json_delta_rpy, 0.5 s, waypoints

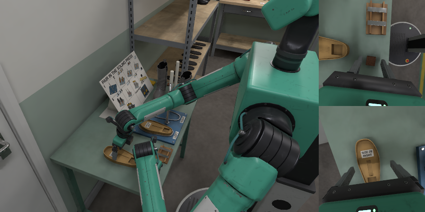R 594 65 61, 18 -1 -98, -4 -100 1, 110. L 415 110 42, -4 -29 -95, -99 13 0, 56. Base. Camera 198 667 906, 26 -73 -63, -93 -36 4

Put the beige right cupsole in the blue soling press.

{"right": {"position": {"x": 13.1, "y": 12.3, "z": -3.9}, "rotation": {"roll": 0.2, "pitch": -0.1, "yaw": 0.0}}, "left": {"position": {"x": -0.2, "y": 0.3, "z": 0.0}}, "base": {"forward": 0.2, "left": 0.1, "turn_left": 0.0}}
